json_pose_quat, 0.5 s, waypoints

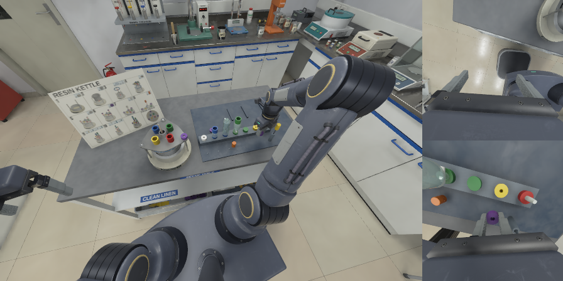R 367 -443 76, 0 0 -100, 20 -98 0, 26. L 271 339 286, 0 0 -100, 0 -100 0, 110. Base. Head -22 55. Camera 38 -27 658, 53 -21 -82, -37 -93 0
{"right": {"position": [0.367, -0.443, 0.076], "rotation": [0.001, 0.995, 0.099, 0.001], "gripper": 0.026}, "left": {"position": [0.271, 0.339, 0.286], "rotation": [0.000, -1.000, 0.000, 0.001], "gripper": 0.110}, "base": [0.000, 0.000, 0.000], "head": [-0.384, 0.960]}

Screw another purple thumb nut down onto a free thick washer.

{"right": {"position": [0.387, -0.316, 0.156], "rotation": [0.004, 0.928, 0.374, 0.000], "gripper": 0.000}}
